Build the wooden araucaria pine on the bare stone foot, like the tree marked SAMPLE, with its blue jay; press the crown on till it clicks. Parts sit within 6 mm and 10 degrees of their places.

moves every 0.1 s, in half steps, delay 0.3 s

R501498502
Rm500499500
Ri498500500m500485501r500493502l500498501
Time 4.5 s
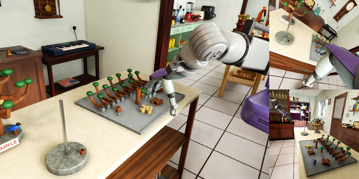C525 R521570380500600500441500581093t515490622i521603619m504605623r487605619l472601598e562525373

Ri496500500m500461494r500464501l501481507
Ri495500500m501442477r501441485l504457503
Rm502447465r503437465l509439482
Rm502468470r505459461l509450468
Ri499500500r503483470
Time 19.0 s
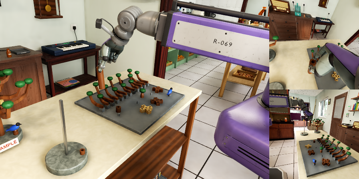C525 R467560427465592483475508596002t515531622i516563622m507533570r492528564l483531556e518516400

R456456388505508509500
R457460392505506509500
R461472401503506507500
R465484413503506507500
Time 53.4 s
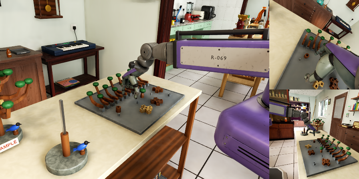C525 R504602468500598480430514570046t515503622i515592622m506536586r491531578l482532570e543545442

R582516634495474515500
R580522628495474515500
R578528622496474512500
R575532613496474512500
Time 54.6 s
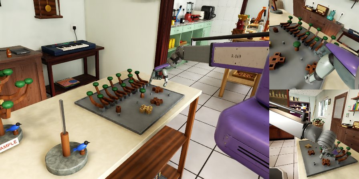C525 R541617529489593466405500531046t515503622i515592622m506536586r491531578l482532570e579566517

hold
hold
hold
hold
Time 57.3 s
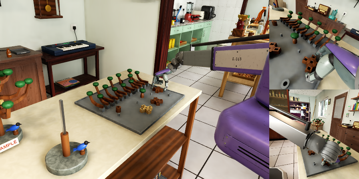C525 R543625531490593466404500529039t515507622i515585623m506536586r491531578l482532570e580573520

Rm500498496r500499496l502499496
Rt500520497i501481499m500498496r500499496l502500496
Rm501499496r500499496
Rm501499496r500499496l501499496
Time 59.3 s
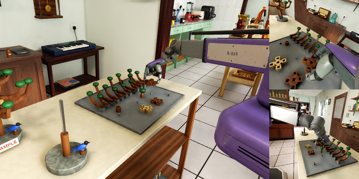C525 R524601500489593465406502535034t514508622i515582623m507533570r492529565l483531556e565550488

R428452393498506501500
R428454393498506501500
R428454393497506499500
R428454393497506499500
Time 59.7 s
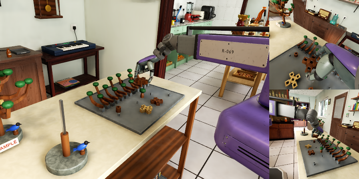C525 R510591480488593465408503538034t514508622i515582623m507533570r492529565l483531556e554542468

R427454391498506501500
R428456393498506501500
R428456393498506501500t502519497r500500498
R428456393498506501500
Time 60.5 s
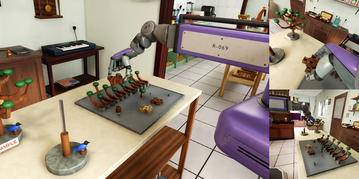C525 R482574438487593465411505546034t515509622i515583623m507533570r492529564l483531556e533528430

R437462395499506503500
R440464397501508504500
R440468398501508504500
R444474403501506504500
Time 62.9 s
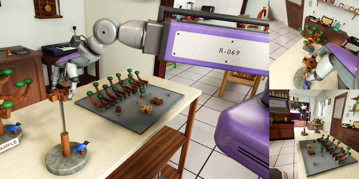C525 R448566384480593470418501557034t515509622i515583623m507533570r492529564l483531556e508522381

R503510501
R503510501
R503508501
R501506502
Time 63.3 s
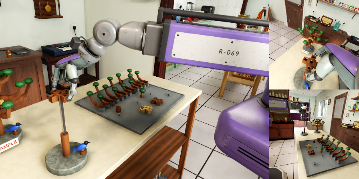C525 R448568384480593470419501558034t515509622i515583623m507533570r492529564l483531556e508523382

R501506502
R503506501
hold
hold
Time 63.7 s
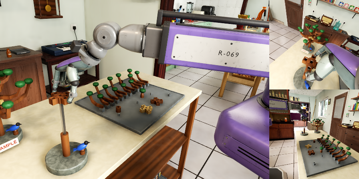C525 R448569384480593470419501558034t515508622i515583623m507533570r492529564l483531556e508524382

hold
R500502500
R500510500
R503526501
R503540501
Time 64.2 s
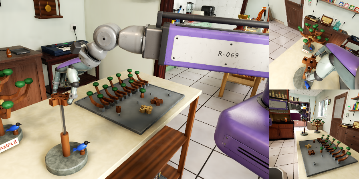C525 R448570384480593470419501558034t515509622i515583623m507533570r492529564l483531556e508525382

R503554501
R502562499500498500500
R503566501
R501566502
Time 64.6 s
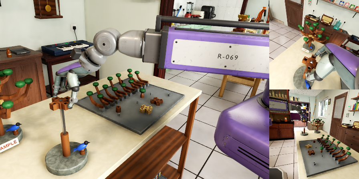C525 R448578384480593470419501558034t515509622i515583623m507533570r492529564l483531556e508531382

R503564501
R502558499502500499500
R502548499
R500536500
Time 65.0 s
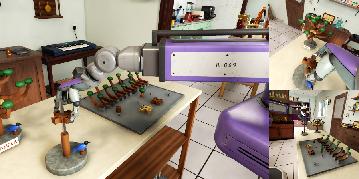C525 R448589384480593469418501557034t515508622i515583623m507533570r492529564l483531556e508541382

R503520501
R503510501t500514499i501486500r500500499
Rt500505500i500495500
Rt500499500i500501500r499500500
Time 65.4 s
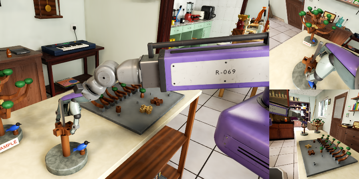C525 R448598384480593470418501557034t515509622i515583623m507533570r492529564l483531556e507548382

Rr499500500
Rt500499500i500501500r500500499
Rr500500499
Rt500497500i500502500
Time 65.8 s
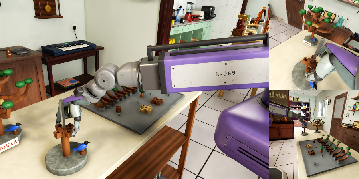C525 R448599384480593470418501557037t515507622i515585623m507533570r492529564l483531556e507548382

Rt500494500i500507499m500500505r500500503l500500502
Ri500507499m500501511r500501506l500499506
Rt500498499m500501511l500500510
Rm499502510l500500506
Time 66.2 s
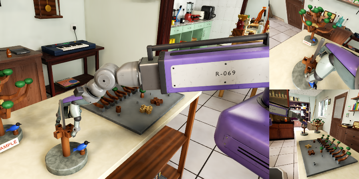C525 R448599384480593470418501557041t515504623i515587623m507533570r492529565l483531557e507548382

Rm499503507r499501503l500501508
Rm500503505r499501503l500501506
Rm500502503r499501503
Rr500501503
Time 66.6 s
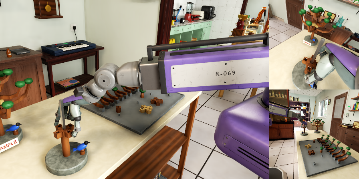C525 R448599384480593470418501557046t515502622i515592622m506534583r492530572l482531565e507548382

Rm500500501r500501502
Rr500500502l500501502
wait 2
R500494500
R500486500
R503476501
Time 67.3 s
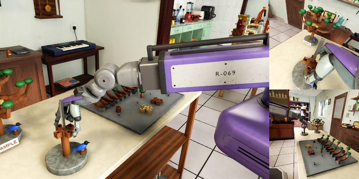C525 R448599384480593470418501557047t515502622i515592622m506536587r491531578l481532570e507548382

R507468506
R508462516
R511464524
R510472526
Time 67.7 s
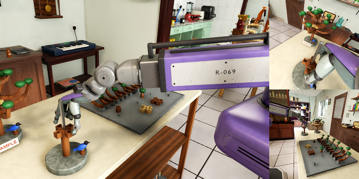C525 R449594385480593470418501557047t515502622i515592622m506536587r491531578l481532570e508545382

R508480521
R504488516
R504494509
R502496506
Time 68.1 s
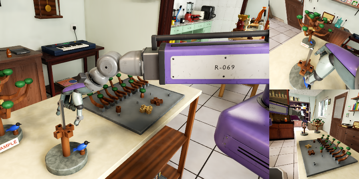C525 R450590388480593470418501557047t515502622i515592622m506536587r491531578l481532570e509541385

hold
hold
hold
Rm500500501
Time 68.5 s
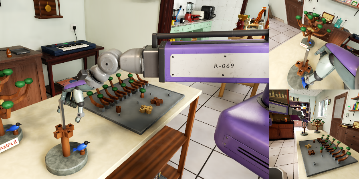C525 R450589390480593470418501557047t515502622i515592622m506536587r491531578l481532570e509540386

Rt500497501i502503500m499506511
Rt500493501i505508499m498524528
Rt500490501i506510498m499545534
Rt500491500i506509498m501556525
Ri504505499m502547511
Rm501529501
hold
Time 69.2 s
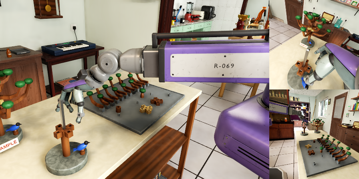C525 R450589390480593470418501557081t515493623i521602620m505576622r491531578l481532570e509540386

hold
R506500511501494502500t500503500i500497501m500496500
R510504522503488501500t500507500i500494502m500492500
R515508539505480502500t500510500i500491503m500489500
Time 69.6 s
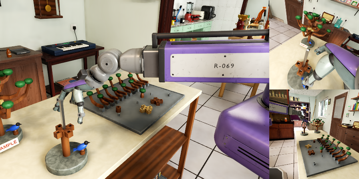C525 R450589390480593470418501557093t515490622i523603619m506604623r491531578l481532570e509540386

R520512554507474502500t500510500i500490503m500489500
R526516569510466503500t500510499i500489502m500488500
R530518579510460503500t500510499i500489501m500488500
R532518586510456505500t500510500i500489501m500488500
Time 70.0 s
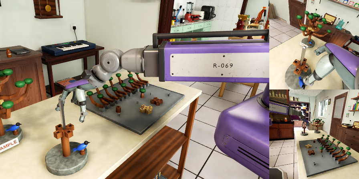C525 R452590395482594471413499549083t515498622i523597621m506596623r491531578l481532570e511542394

R534520592510454505500t500509500i500490500m500489500
R536522595512452504500t500508500i500489500m500489500
R535524600514450503500t500506500i500490500m500489500
R535524600514448503500t500506500i500490500m500489500
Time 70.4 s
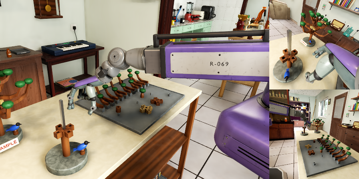C525 R457594410487595473403494525057t515510622i523583623m506581623r491531578l481532570e514545412

R537524599512448504500t500507500i500494500m500495500
R537524599512450504500t500508500i500494500m500496500
R538524601514450503500t500508500i500495500
R535526600514450503500
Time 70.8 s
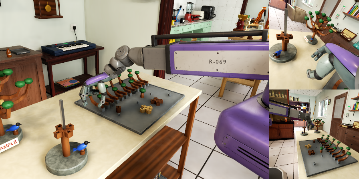C525 R465600431494597478401491487034t515519622i523570623m506567623r491531578l481532570e515549435

R535526600514450503500t500504499i500496499m500497499r500500499l501500500
R532526597512450504500t500501500i500499500m501500500r500500499
R531524593511454502500t500503500r500500499
R527526588511456502500t500504499i500499500m500498500
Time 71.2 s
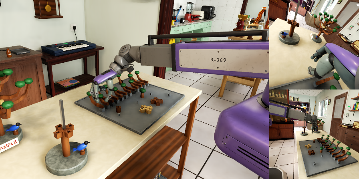C525 R470604448496599484410490458024t515526622i523565623m506565623r491531578l481532570e513554457

R523526583511460502500t501512497i499495499m499494498r500499496l501500497
R516528575510466503500t500501500i500501500m499500500r500500501l500501501
R508528566507470502500m500502500r500500501
R502526551504478500500l500501502
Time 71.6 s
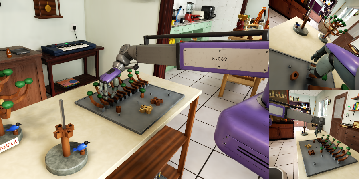C525 R476610466498600491427492432019t515530621i523563623m506564623r491531578l482532570e511557476

R496520536504486500500
R496512518
hold
hold
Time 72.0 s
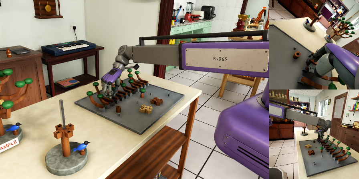C525 R477615478498600494441494420019t515530622i523565623m506564622r491531578l481533570e507562487

hold
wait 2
R501496497
hold
hold
